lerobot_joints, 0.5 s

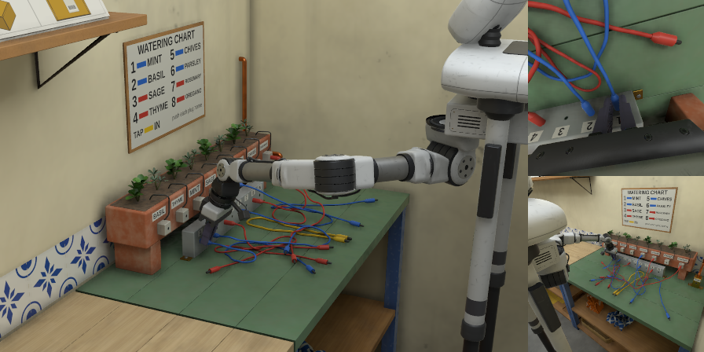R joints -61 96 103 90 -84 -60 -32, 848 171 49, 34 1 -94, -2 100 1, 13. Torso joints 608. Base. Camera -127 1947 928, 39 -86 -33, -91 -41 1
{"j1.pos": -61.3, "j2.pos": 95.6, "j3.pos": 102.9, "j4.pos": 90.0, "j5.pos": -84.3, "j6.pos": -59.9, "j7.pos": -32.5, "grip.pos": 11, "t1.pos": 608.2, "forward.pos": 0.0, "left.pos": 0.0, "turn_left.pos": 0.0}

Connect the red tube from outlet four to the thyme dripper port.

{"j1.pos": -61.4, "j2.pos": 95.7, "j3.pos": 102.8, "j4.pos": 90.0, "j5.pos": -84.6, "j6.pos": -60.3, "j7.pos": -32.3, "grip.pos": 25, "t1.pos": 608.2, "forward.pos": -0.1, "left.pos": 0.0, "turn_left.pos": 0.0}
